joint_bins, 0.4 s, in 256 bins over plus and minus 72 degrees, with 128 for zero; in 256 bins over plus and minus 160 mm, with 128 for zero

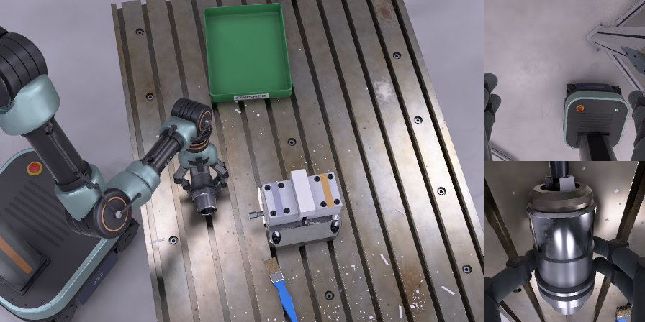R joints -20 34 98 20 -90 51, 258 -466 32, -22 -23 -95, 71 -70 1, 48, tips 0 -32 145, 12 31 146, -12 37 146. L joints 24 0 79 0 -103 90, 545 237 142, 0 0 -100, 0 -100 0, 126, tips 0 75 145, 12 -74 147, -12 -74 147. Torso joints 729. Camera -219 -893 1630, 33 22 -92, 56 -83 0

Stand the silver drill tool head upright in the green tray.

126 132 134 132 125 132 68 128 128 128 128 127 128 128 128 128 128 128 128 128 128 128 255 128 128 128 128 128 128 128 128 128 128
